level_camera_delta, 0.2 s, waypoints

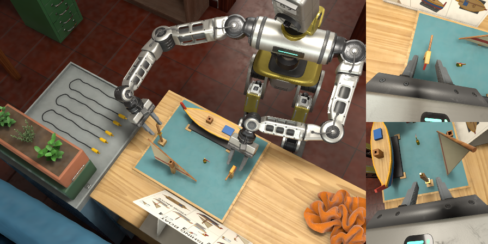R -241 1528 783, 48 82 -31, -54 0 -84, 45. L 85 1587 630, -33 79 -52, -84 0 54, 45. Base. Camera 1681, -7 88 46, 100 8 0

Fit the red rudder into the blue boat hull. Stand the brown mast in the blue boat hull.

R508514496500501500500 L496511493500501500500 B500500500
